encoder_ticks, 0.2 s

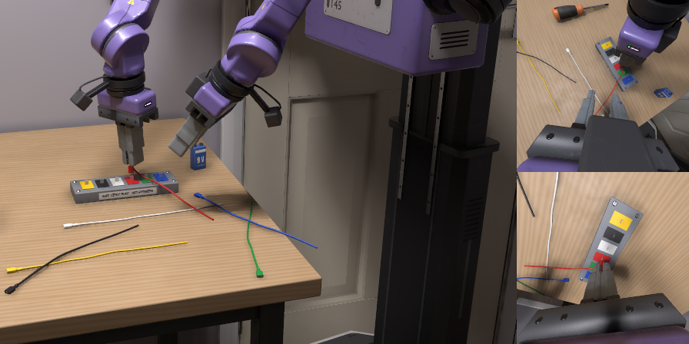R joints 115 -4 26 74 135 62 -4, 539 -70 865, -10 -4 -99, 40 -92 0, 4. L joints 136 10 23 117 -25 4 -22, 501 53 924, 37 -44 -82, -77 -64 0, 30. Torso joints 766. Camera 1082 1234 1401, -48 -79 -37, -86 51 3
3360,1997,2349,2895,3581,2753,2004,4,3593,2163,2307,3380,1765,2097,1796,30,766

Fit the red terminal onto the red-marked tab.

3359,1998,2348,2898,3580,2749,2006,0,3593,2163,2308,3380,1765,2097,1796,30,766
